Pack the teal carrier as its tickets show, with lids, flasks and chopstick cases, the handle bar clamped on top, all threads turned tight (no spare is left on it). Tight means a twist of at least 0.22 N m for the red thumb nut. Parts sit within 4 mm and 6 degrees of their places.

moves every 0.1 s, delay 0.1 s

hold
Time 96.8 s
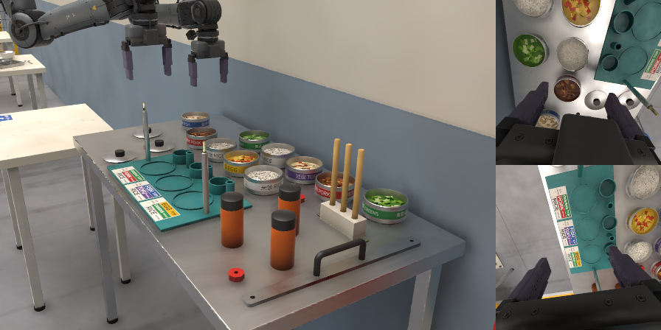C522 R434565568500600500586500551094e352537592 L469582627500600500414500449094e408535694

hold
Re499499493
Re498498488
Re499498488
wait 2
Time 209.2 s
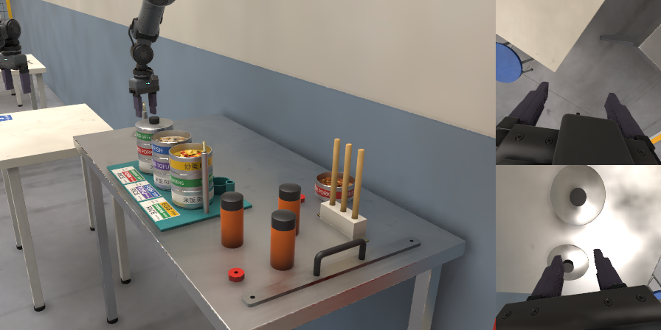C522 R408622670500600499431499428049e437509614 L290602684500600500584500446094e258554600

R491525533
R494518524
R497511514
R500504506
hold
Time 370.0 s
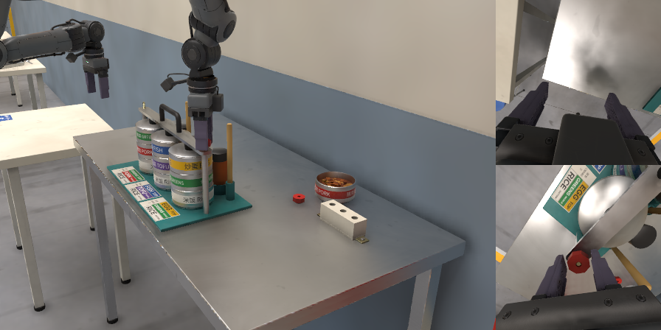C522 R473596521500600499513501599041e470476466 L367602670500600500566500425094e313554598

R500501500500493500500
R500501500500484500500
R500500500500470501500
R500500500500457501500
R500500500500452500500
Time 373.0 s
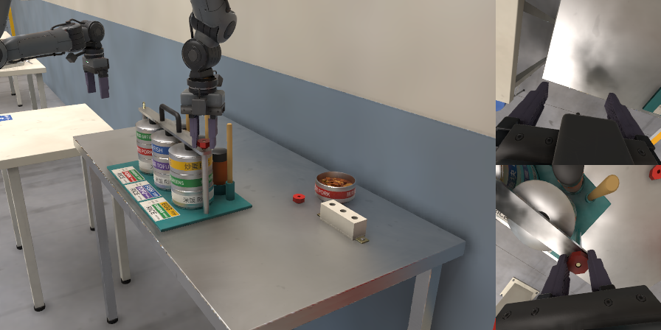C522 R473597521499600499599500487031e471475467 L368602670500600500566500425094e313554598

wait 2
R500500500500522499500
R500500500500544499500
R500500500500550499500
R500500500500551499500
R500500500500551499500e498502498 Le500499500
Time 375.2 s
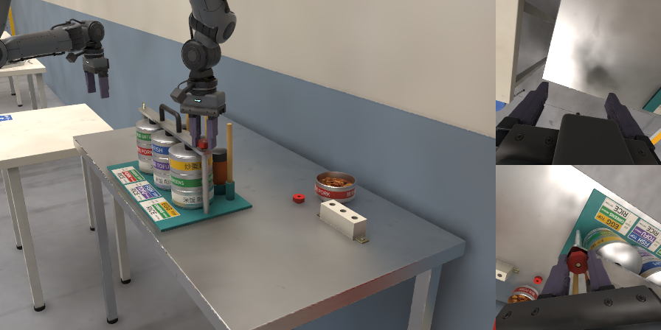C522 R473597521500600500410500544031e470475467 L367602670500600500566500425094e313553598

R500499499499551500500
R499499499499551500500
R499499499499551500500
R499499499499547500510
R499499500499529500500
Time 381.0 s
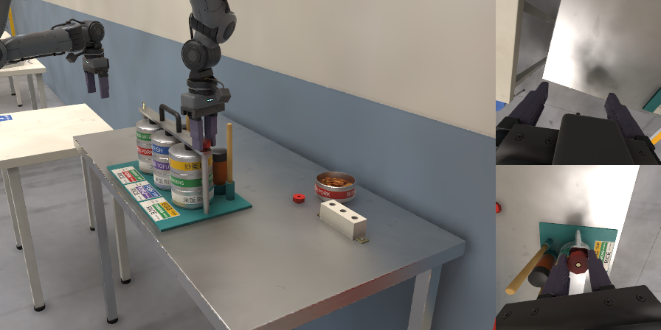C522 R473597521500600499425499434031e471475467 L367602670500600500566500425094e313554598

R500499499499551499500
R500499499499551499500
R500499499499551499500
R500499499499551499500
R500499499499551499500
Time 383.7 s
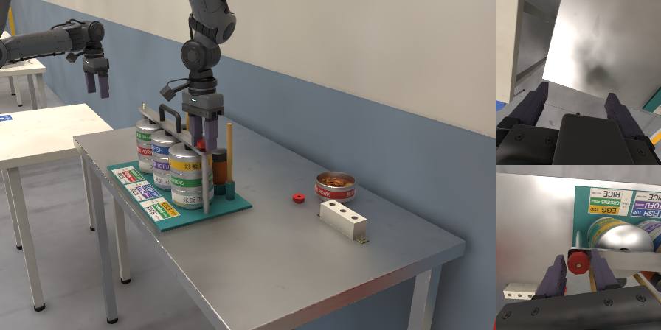C522 R473597521500600499423501564041e470476467 L367602670500600500566500425094e313553598

R500500500500450500500
R500500500500450500500
R500500500500451501500
R500500500500451501500
R500500500500450500500
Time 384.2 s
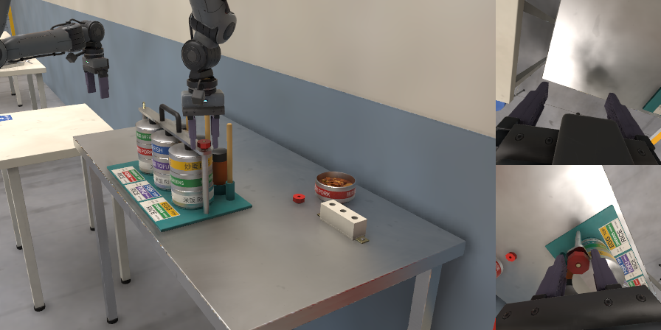C522 R473597521500600499403499474041e471475467 L367602670500600500566500425094e313553598

R500500500500450500500
R500500500500451501500
R500500500500451501500
R500500500500450500500
R500500500500450500500
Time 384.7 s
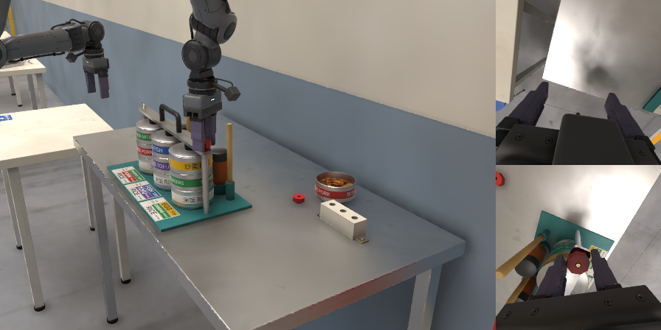C522 R473597521500600499465499406041e471475468 L367602670500600500566500425094e313553598

R500500500500451501500
R500500500500451501500e498501497
R500500500500450500500
R500500500501450500500
R500500500500451501500
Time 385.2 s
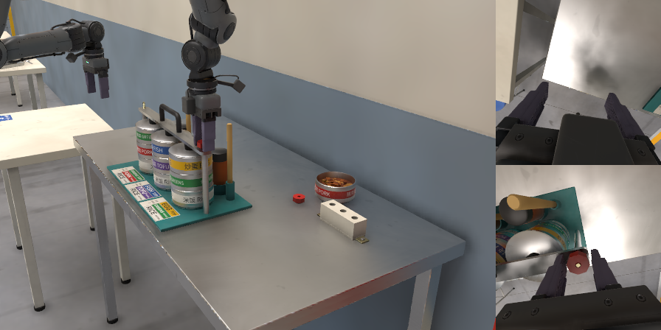C522 R473597521500600499557499418041e471476467 L367602670500600500566500425094e313554598

R500500500500451501500
R500500500500454501460
R500500500500471500500
R500500500500489500500
hold
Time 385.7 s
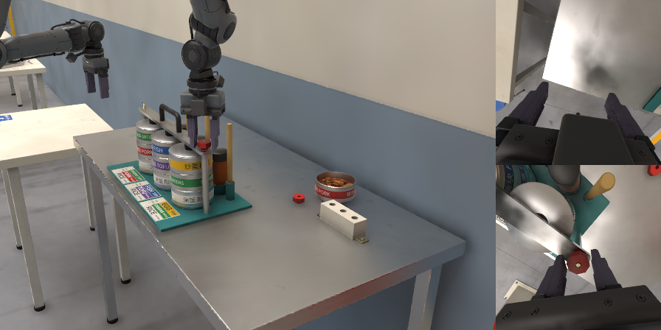C522 R473597521500600499599500487041e471475467 L367602670500600500566500425094e313554598

hold
hold
hold
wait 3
R500500500500522500500
R500500500500544499500
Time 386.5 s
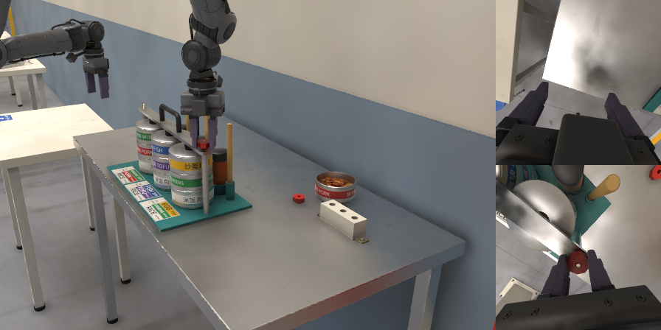C522 R473597521500600499599500487031e471475467 L367602670500600500566500425094e313554598

R500500500500551499500
R500500500500551499500
R500500500500550499500
R500500500499551499500
R500500500499551500500
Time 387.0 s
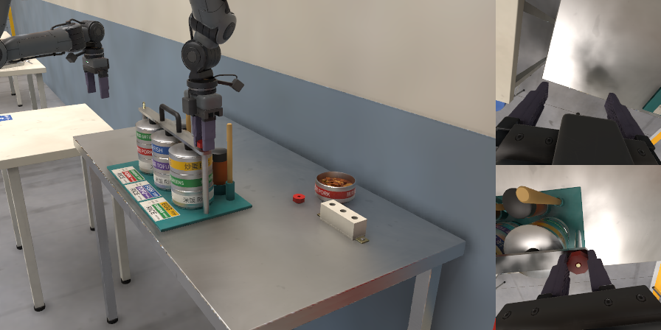C522 R473597521500600499550500414031e471475467 L367602670500600500566500425094e313554598

R500500500499551500500
R500500500499551499500
R500500499499551499500e499502498
R500499499500551500500
R500499500500551500500
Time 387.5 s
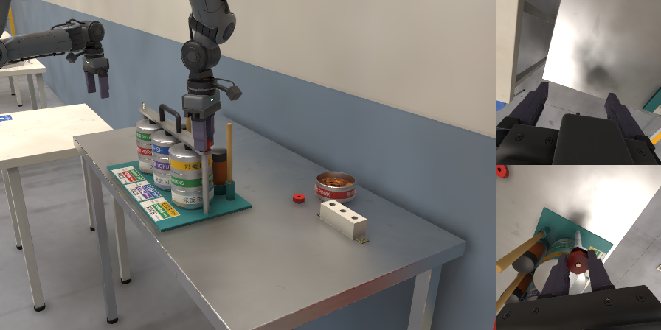C522 R473597521500600499447499415031e471476467 L367602670500600500566500425094e313554598

R500499500500551500500
R500499499500551499500
R500499499499551499500
R500499499499551499500
R500499499500551499500
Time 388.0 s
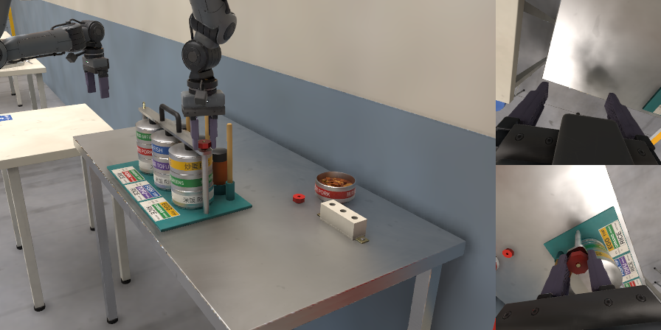C522 R473597521499600499401499487031e471476467 L367602670500600500566500425094e313554598

R500499499500551499500
R500499499499551499500
R500499499499551499500
R500499499499551499500
R500499499499551499500e498503498 Le500499500
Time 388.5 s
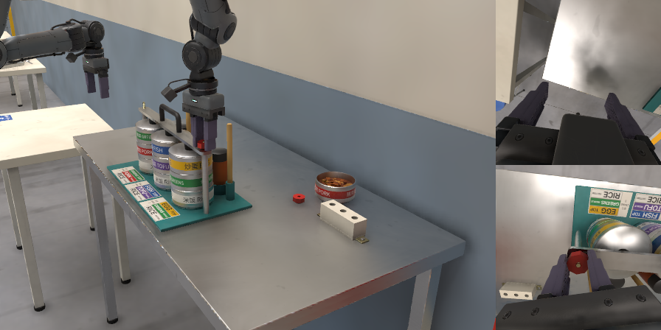C522 R473597521499600500434500575031e471475467 L367602670500600500566500425094e313554598

R499499499499550499500
R499499499499547499510
R499499499499529500500
R499499500499510500500
R499499500499502500500
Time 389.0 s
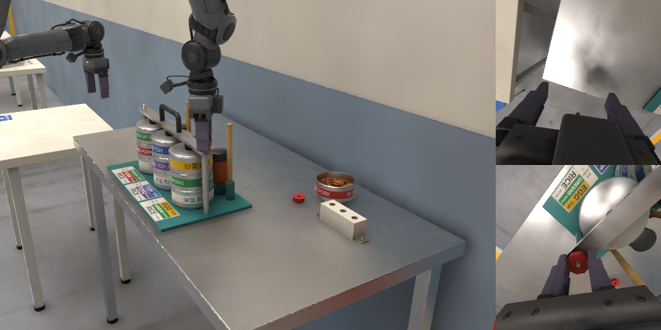C522 R473597521500600500512500599031e470476467 L367602670500600500566500425094e313554598

hold
hold
R501500500
hold
hold
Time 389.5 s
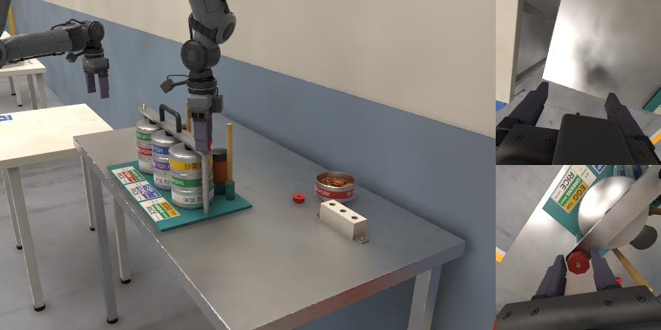C522 R473597521500600499513501599041e470476467 L367602670500600500566500425094e313554598

hold
R500500500500493500500
R500501500500484500500
R500501500500470501500
R500500500500458501500
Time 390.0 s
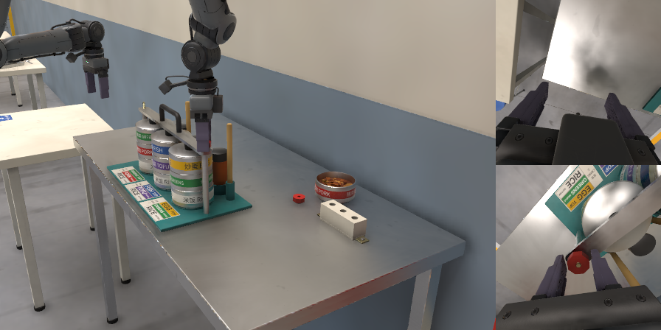C522 R473597521500600499495501600041e470476467 L367602670500600500566500425094e313554598

R500499500500452500500
R500500500500451500500
R500500500500451501500
R500500500500451501500
R500500499500451500500
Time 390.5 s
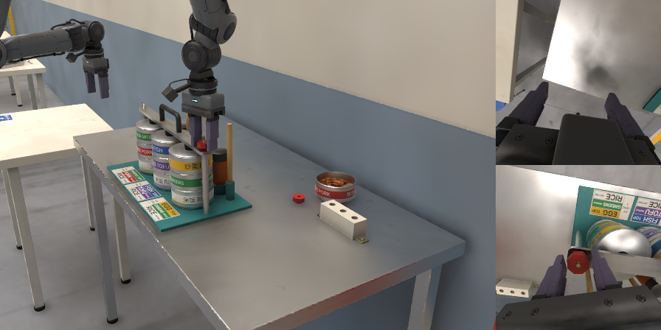C522 R473597521500600499412500548041e471476467 L367602670500600500566500425094e313554598

R500500500500451500500
R500500500500451500500
R500500500500451501500
R500500500500451501500
R500500501500451500500
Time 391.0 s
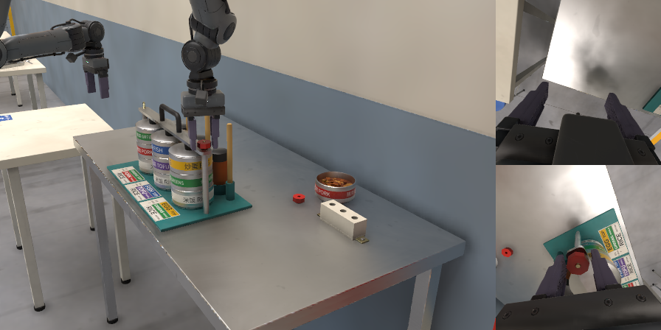C522 R473597521500600499406499466041e471475467 L367602670500600500566500425094e313554598

R500500500500451500500
R500500500500451501500e498501498
R500500500500451501500
R500500500500450500500
R500500499500450500500
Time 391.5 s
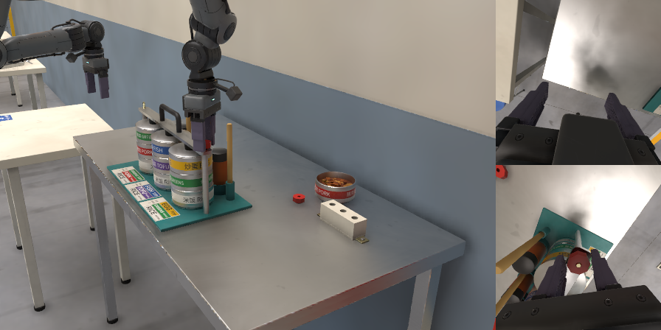C522 R473597521500600499473499404041e471476467 L367602670500600500566500425094e313554598

R500500500500451501500
R500500500500451501500
R500500500500454500460
R500500500500472500500
R500500500500490500500
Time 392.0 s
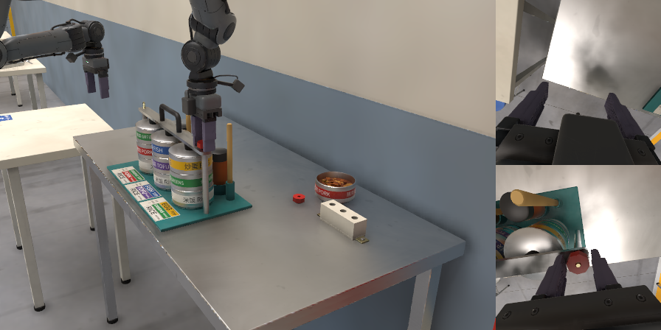C522 R473597521500600499558499418041e471476467 L367602670500600500566500425094e313554598

hold
hold
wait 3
R500500500500523500500
R500500500500545500500
R500500500500552499500
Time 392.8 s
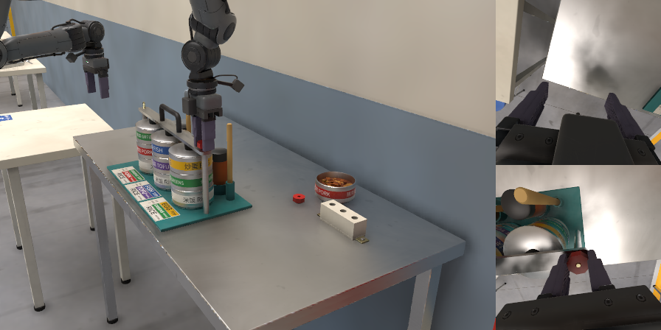C522 R473597521500600499549499413031e471476468 L367602670500600500566500425094e313554598

R500500500500553499500
R500500500500553499500
R500500500500553499500
R500500500500553499500
R500500500500554499500e497502498 Le500499500
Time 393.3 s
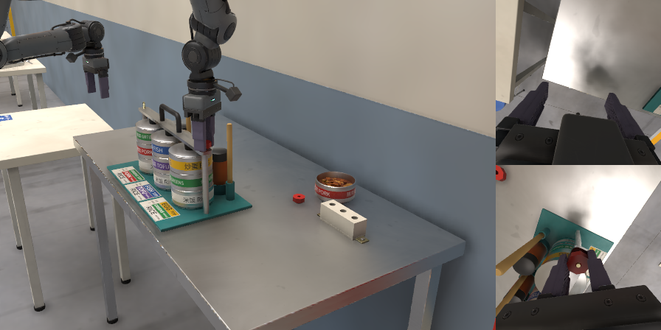C522 R473597521499600499443499418031e471475468 L368602670500600500566500425094e313554598

R500499499500553499500
R500499499499553499500
R500499499499553499500
R500499499499553499500
R500499499499553499500
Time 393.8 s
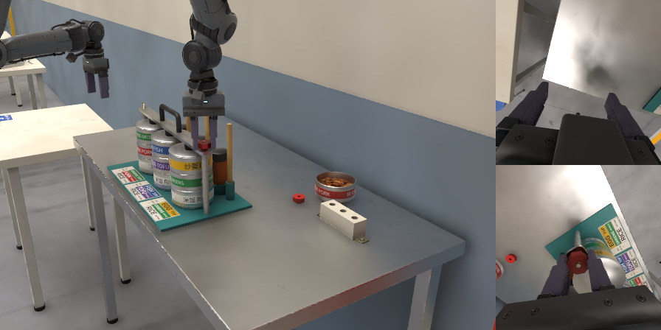C522 R473597521499600500400499496031e471476467 L367602670500600500566500425094e313554598

R500499499499551499500
R500499499499538499500
R500499499499524499500
R500499499499519499500
R500499499498518499500
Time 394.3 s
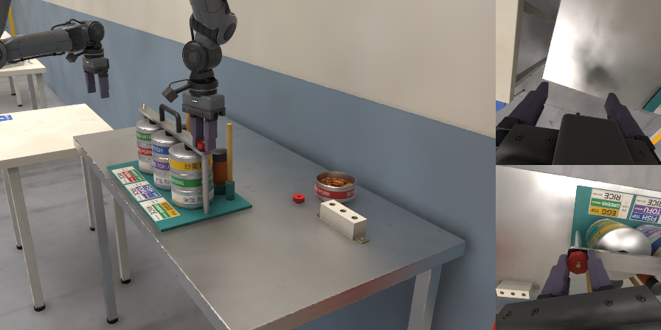C522 R473597521499600500429499571031e470475467 L367602670500600500566500425094e313554598

R500499499498518499500
R500499499499518499500
R500499499499518499500
R500499499499517500500
R500499499499511500500
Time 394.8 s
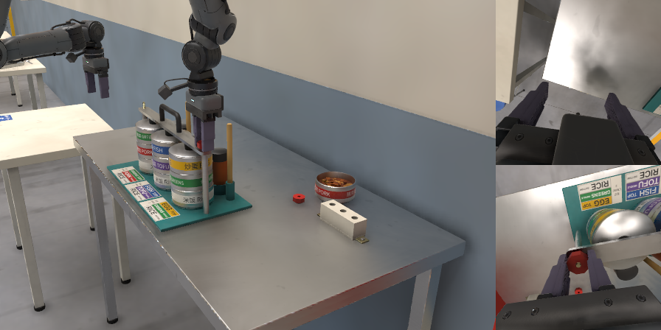C522 R473597521500600500456500590031e471475467 L367602670500600500566500425094e313554598

hold
hold
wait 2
R500499500499501500515
hold
hold
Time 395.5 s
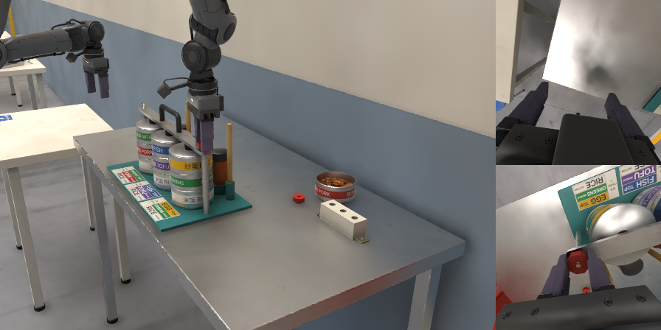C522 R473597521500600499462501592031e471476467 L367602670500600500566500425094e313554598

hold
hold
R500500500
R500495500
R502484500500499500500
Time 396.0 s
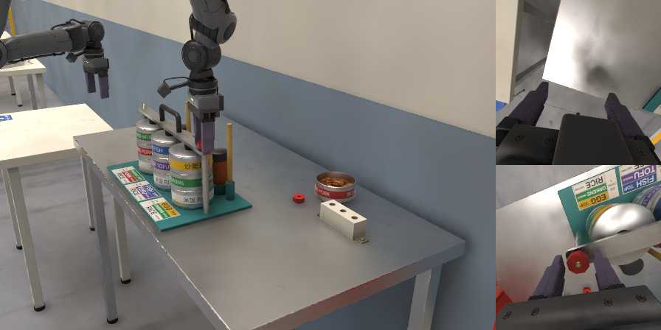C522 R473597521500600499462501593046e471476467 L367602670500600500566500425094e313554598

R511476503500495500500e492492493
R523472508500490500500e495497496
R533476511500486500504
R538485512500484500500
R540494514500482500507
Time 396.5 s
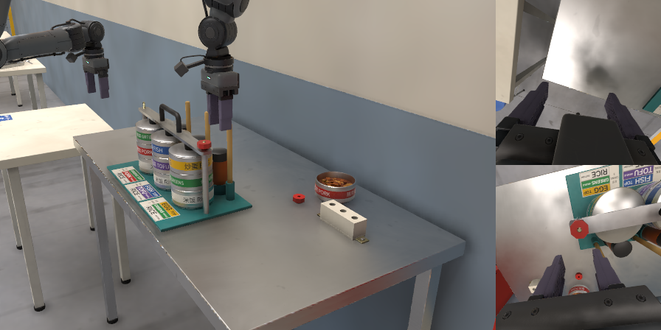C522 R487584525500600499444501583046e470474467 L367602670500600500566500425094e313554598

R540502514500482500500
R538514513500483500500
R535528512500485500500
R532538511500486500500
R530542509500487500500
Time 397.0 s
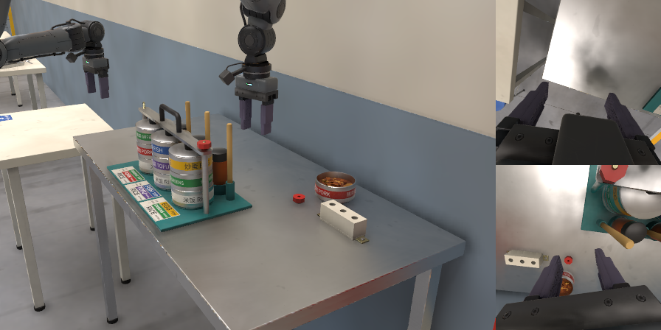C522 R506592532500600500423500564053e478482475 L367602670500600500566500425094e312554598

R529543509500487499500
R528543509500487499500e516524531
R528543509500488499500e515525534
R530543509500488499500e512526535
R527542508500488500500
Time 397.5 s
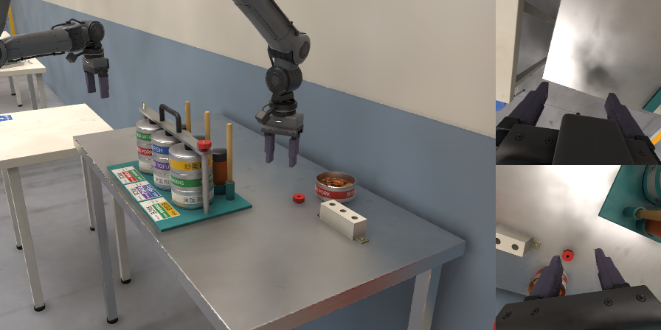C522 R522616537500600500410500543053e488496492 L368602670500600500566500425094e312553598

R526539508500488499500
R522532507500490499500
R515523505500494499500
R509513502500497499500
R504505500
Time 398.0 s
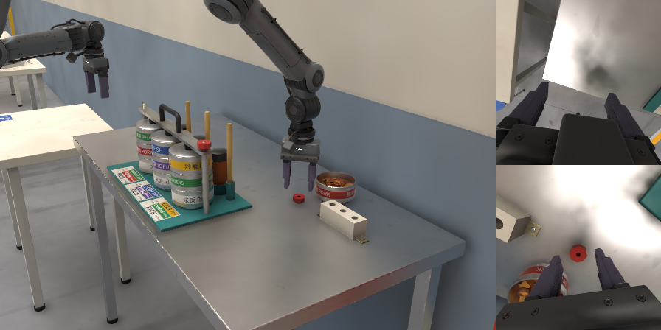C522 R534634541500600500403500526053e491510511 L367602670500600500566500425094e312553598

R501501500500499500500
R500500500
hold
R500500501
R499500503
R498503504
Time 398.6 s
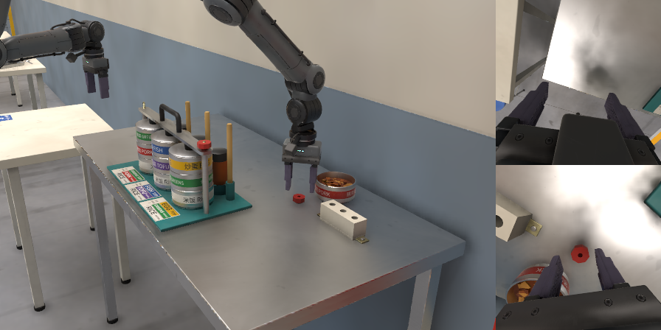C522 R534634541500600500403500525053e491511513 L367602670500600500566500425094e313553598

R499508503
R499513501
R500517500
R500517499500499500460
R500512500500499500460
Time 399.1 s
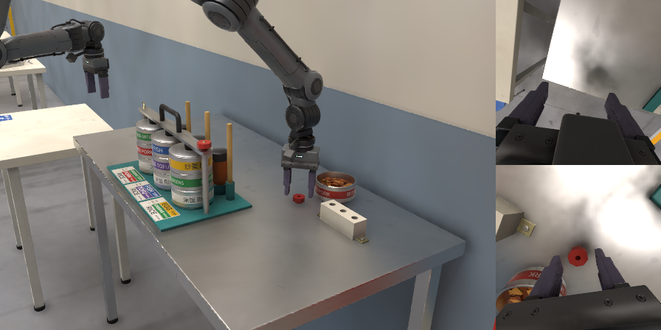C522 R534640542500600500403500525053e490515517 L367602670500600500566500425094e313553598

R500507499500500499460
hold
R500500500500500500461
hold
hold
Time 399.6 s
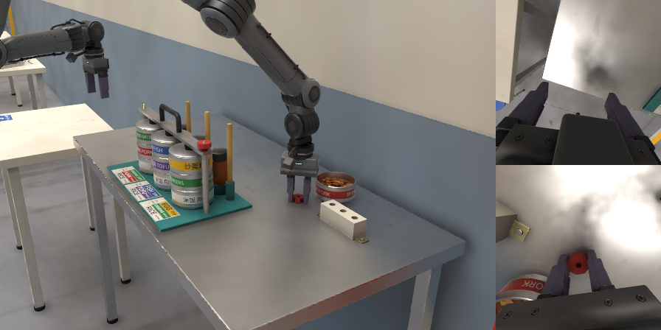C522 R534643542500600500403500524031e489518520 L367602670500600500566500425094e313553598

hold
hold
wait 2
R496491502500499500500
R491480505500497500500
R484472510500493500500
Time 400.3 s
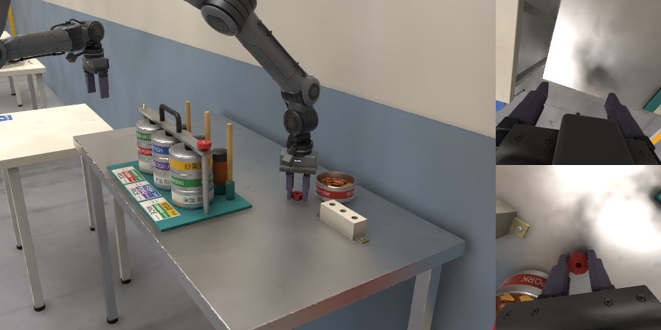C522 R532640543501600500403501523031e489517518 L367602670500600500566500425094e313553598

R475467516500490501500
R469465518500488501500e504473477
R468465519500487500500e503476481
R468465520500488500500e502481486
R467466521500488501500
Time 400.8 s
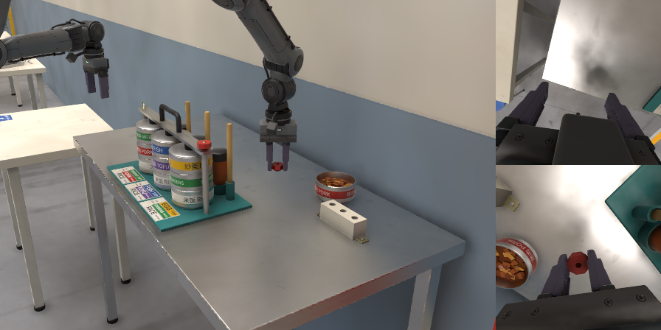C522 R516620553501600500400501500031e492501503 L367602670500600500566500425094e313553598

R467466520500487501500
R468465520500487501500
R468465520500487501500
R468465520500487501500
R468466520500487500500
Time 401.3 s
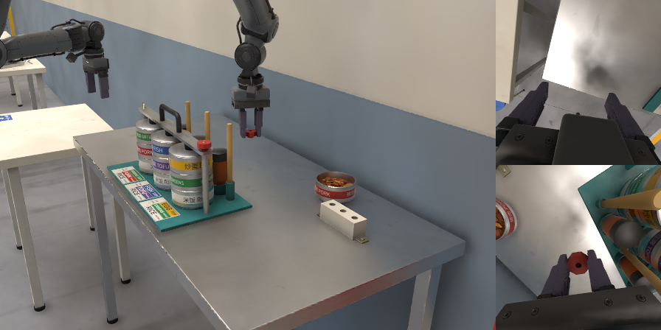C522 R499602563500600500403500477031e492496500 L367602670500600500566500425094e313553598

R467466520500487500500
R466469521499487501500e508494517
R463475523499486501500e510495524
R460485526500484500500e511495534
R457493527500483500500e512493544
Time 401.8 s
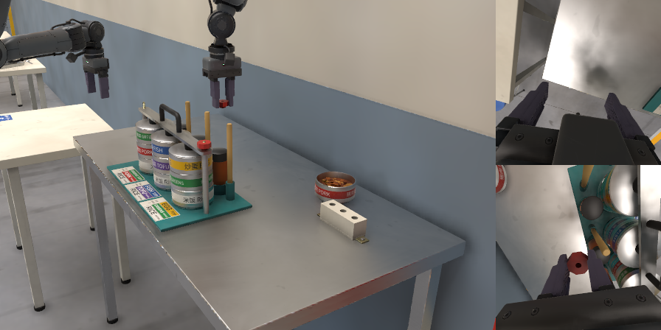C522 R480585575500600500412501452031e495492507 L368602670500600500566500425094e313553598

R456498527500483501500e511489552
R456500527500483501500e508487558
R456500527500483500500e503492560
R456500527500483500500e497494563
R456502527500483501500e491497562
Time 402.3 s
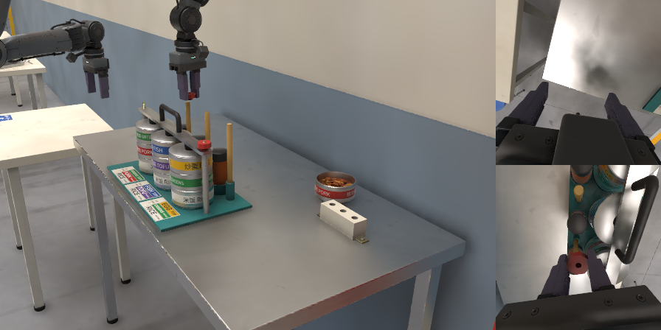C522 R455584590501600500433500426031e500487536 L367602670500600500566500425094e312553598

R457503526500483501500
R456505527500483500500
R456507527500483500500e475501560
R459507525500484501500e473496554
R464507522500485500500e475503542
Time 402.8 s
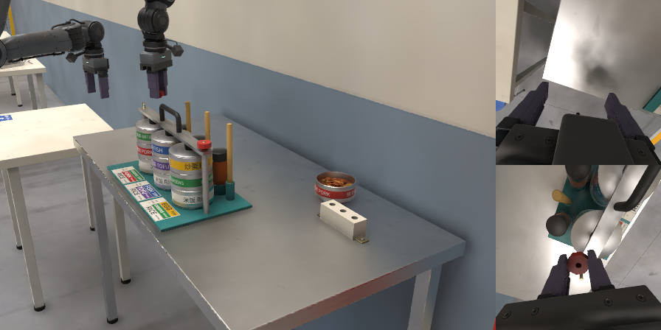C522 R429588607500600500463500407031e488488576 L367602670500600500566500425094e312553598

R472507516500489500500e479508529
R482506511501493500500e486506517
R492503505
hold
hold
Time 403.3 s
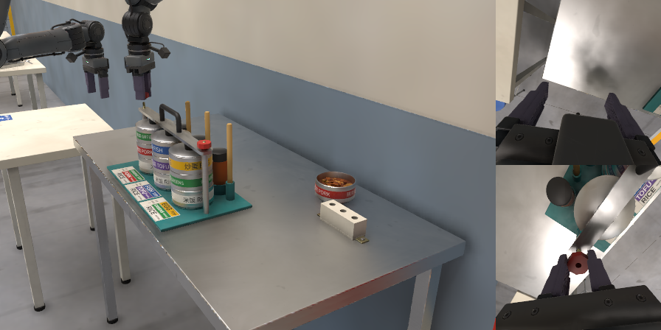C522 R420590612500600500475500403031e481490585 L367602670500600500566500425094e312553598

R501501500
R501503500
R501504499
R501505499500500501500
R500505500
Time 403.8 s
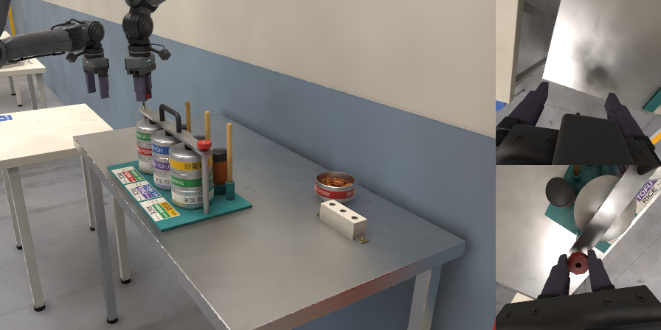C522 R420591611500600500474500403031e481491584 L367602670500600500566500425094e313553598

R500505500
R500506500
R500508500
R500500500
hold
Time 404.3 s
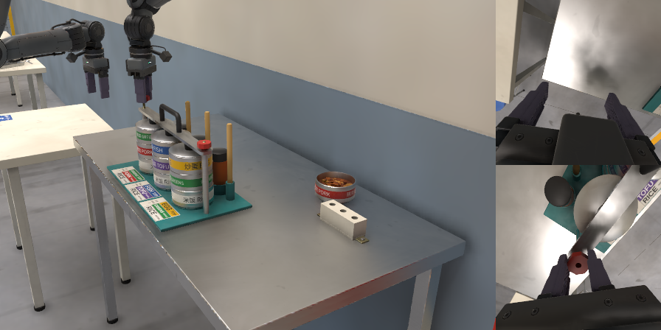C522 R421592611499600500475500403031e482492584 L367602670500600500566500425094e313553598

hold
hold
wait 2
R499499500
R499497500
R500496501
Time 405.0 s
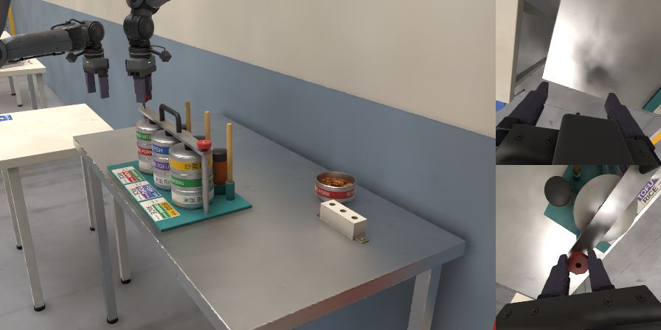C522 R420592611499600500474500403031e481492584 L367602670500600500566500425094e313553598

R500495500
R500496500
R501497500
hold
R500500500
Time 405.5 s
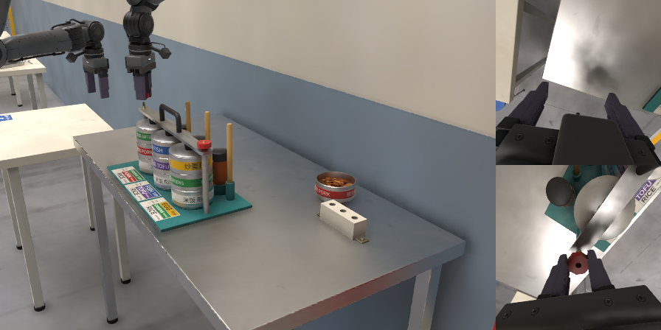C522 R420590612499600500474500403031e482491584 L367602670500600500566500425094e313553598

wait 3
R500502500
R500505499
R500506499
R500505499
R500505500499500501500
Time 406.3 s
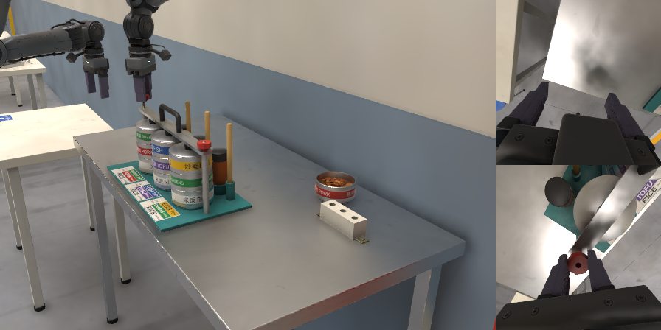C522 R420592611499600500475500403031e482492584 L367602670500600500566500425094e313553598

R500506500
R500500500500500500500
hold
hold
hold
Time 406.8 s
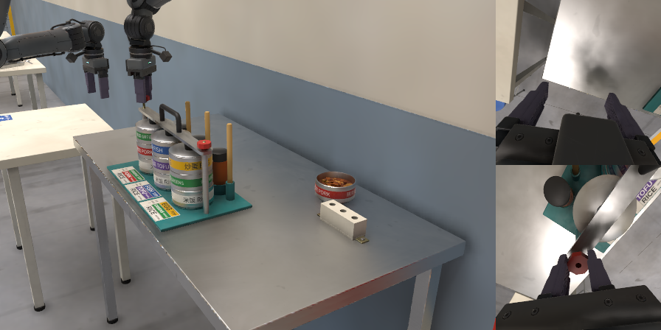C522 R420592611499600500475499403031e482492583 L367602670500600500566500425094e313553598

hold
hold
hold
R500501500
R500502500
R500503500
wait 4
R500502499
R499502500
hold
R500503501
hold
